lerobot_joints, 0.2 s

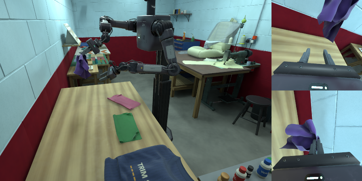R joints 98 15 -99 96 -77 -53 83, 629 -22 1235, 86 -9 -50, 50 -5 87, 3. L joints -7 25 -22 113 -16 -30 44, 525 66 1054, 75 -48 -45, -37 -88 31, 46. Torso joints 910. Base. Camera 771 1189 1463, -40 -82 -42, -90 44 0
{"right_j1.pos": 98.0, "right_j2.pos": 15.3, "right_j3.pos": -98.6, "right_j4.pos": 95.5, "right_j5.pos": -76.8, "right_j6.pos": -53.0, "right_j7.pos": 83.0, "right_grip.pos": 2, "left_j1.pos": -6.7, "left_j2.pos": 25.2, "left_j3.pos": -21.6, "left_j4.pos": 113.5, "left_j5.pos": -16.4, "left_j6.pos": -29.7, "left_j7.pos": 44.3, "left_grip.pos": 42, "t1.pos": 910.3, "forward.pos": 0.0, "left.pos": 0.0, "turn_left.pos": 0.0}

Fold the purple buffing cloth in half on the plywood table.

{"right_j1.pos": 96.8, "right_j2.pos": 12.1, "right_j3.pos": -98.9, "right_j4.pos": 89.6, "right_j5.pos": -76.8, "right_j6.pos": -53.3, "right_j7.pos": 83.1, "right_grip.pos": 0, "left_j1.pos": -6.8, "left_j2.pos": 24.0, "left_j3.pos": -26.8, "left_j4.pos": 112.6, "left_j5.pos": -7.0, "left_j6.pos": -26.9, "left_j7.pos": 32.8, "left_grip.pos": 44, "t1.pos": 910.3, "forward.pos": 0.0, "left.pos": 0.0, "turn_left.pos": 0.0}
